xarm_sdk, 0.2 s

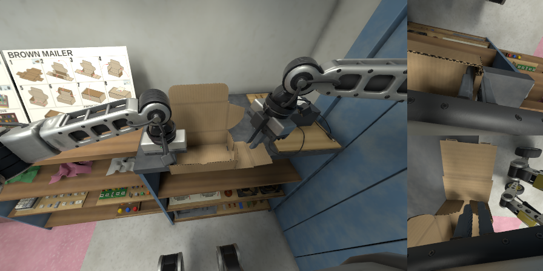R 382 -192 911, 4 22 -97, -96 -26 -10, 11. L 381 58 852, 0 0 -100, 4 100 0, 9. Base. Camera 119 -11 1235, 69 -9 -72, -13 -99 0
right.set_servo_cartesian([382.2, -191.9, 910.7, -173.9, 11.4, -73.4])
right.set_gripper_position(89)
left.set_servo_cartesian([381.1, 58.4, 852.2, -179.9, 0.1, 178.0])
left.set_gripper_position(67)
base.move(0.0, 0.0, 0.0)

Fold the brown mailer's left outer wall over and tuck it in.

right.set_servo_cartesian([368.4, -196.6, 912.6, -170.7, 12.0, -64.7])
left.set_servo_cartesian([390.8, 78.4, 848.2, -179.9, 0.1, 175.0])
left.set_gripper_position(0)
